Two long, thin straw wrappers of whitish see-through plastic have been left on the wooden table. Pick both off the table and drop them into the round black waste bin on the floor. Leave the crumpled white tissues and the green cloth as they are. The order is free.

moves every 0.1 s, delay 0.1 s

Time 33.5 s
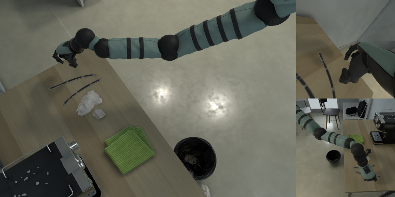C566 R413776408494599488412500548015t515525609i523566610m505544574r489540566l473537560e522733403

R520524487506514497500t500502500
R517517490504511498500t500501499i500497499r500500499
R510509495502506499500t501506497i500493497m500500497r500500497l500500498
Rt500500499i500499500m500499500r500499500l500501500
Rt500500501i500503501m500500501r500500501l500500501
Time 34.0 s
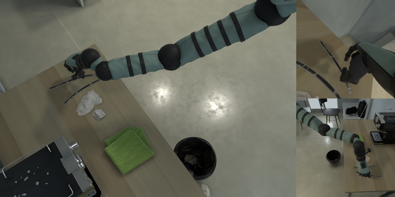C566 R421785403497600496423500563009t516528607i522561608m505544573r489540564l473537559e522731391

Rl500500501
hold
hold
R500506499
R500515498
R501519498
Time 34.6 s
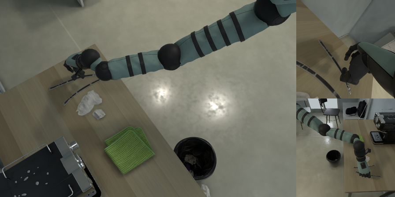C566 R421787403497600496423500563013t516527609i523566609m505544575r489540566l473538560e523731391

R500518500
R499513500
R500509500
R500505500
hold
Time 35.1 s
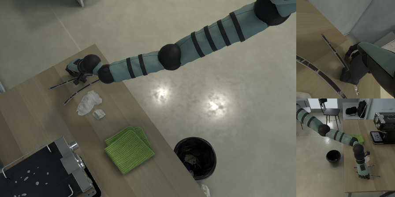C566 R421794402497600496423500563012t516527608i523566609m505544575r489540566l473538560e523732392

hold
Rt500503500i500498500
Rt500506500i500495500
hold
R501501500i500496500
Ri500496500
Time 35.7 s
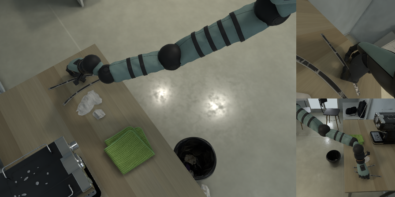C566 R421795403497600496423500563005t516532608i522561609m505544575r489540566l473538560e523732392

Ri500496500
Rt500502500i500496500
Rt500503500i500496500
Ri500496501
Rt500503501i500496501
